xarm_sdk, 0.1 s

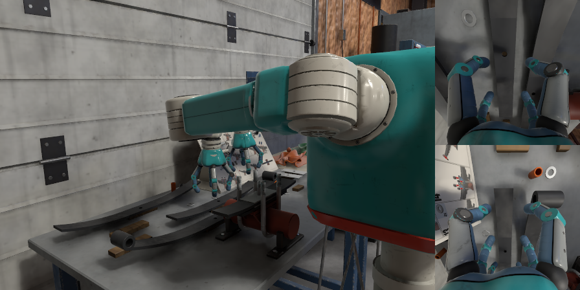R 562 -129 104, 1 -14 -99, -80 60 -10, 73, tips 0 -43 123, 43 0 123, 0 43 123, -43 0 123. L 539 46 72, -1 -1 -100, -60 -80 1, 80, tips 0 47 123, 46 0 123, 0 -47 123, -46 0 123. Base. Camera -201 705 381, 72 -67 -17, -68 -73 -3
right.set_servo_cartesian([561.8, -129.4, 103.9, -174.4, -6.0, -127.4])
right.set_gripper_position(492)
right.move_thumb(0.0, -43.3, 123.3)
right.move_index(43.4, 0.0, 123.0)
right.move_middle(0.0, 43.1, 122.9)
right.move_ring(-42.9, 0.0, 122.9)
left.set_servo_cartesian([539.4, 46.2, 71.8, 179.5, 0.1, -37.1])
left.set_gripper_position(539)
left.move_thumb(0.0, 46.6, 123.0)
left.move_index(46.5, 0.0, 122.9)
left.move_middle(0.0, -46.8, 123.1)
left.move_ring(-46.1, 0.0, 123.2)
base.move(0.0, 0.0, 0.0)

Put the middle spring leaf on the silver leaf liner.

right.set_servo_cartesian([568.5, -137.6, 78.6, -173.9, -6.2, -127.4])
right.set_gripper_position(497)
right.move_thumb(0.0, -43.5, 123.3)
right.move_index(43.6, 0.0, 123.0)
right.move_middle(0.0, 43.0, 122.9)
right.move_ring(-43.2, 0.0, 122.9)
left.set_servo_cartesian([543.6, 40.4, 69.2, 179.6, -0.3, -37.1])
left.set_gripper_position(542)
left.move_thumb(0.0, 46.8, 123.0)
left.move_index(46.8, 0.0, 122.9)
left.move_middle(0.0, -47.1, 123.1)
left.move_ring(-46.4, 0.0, 123.2)
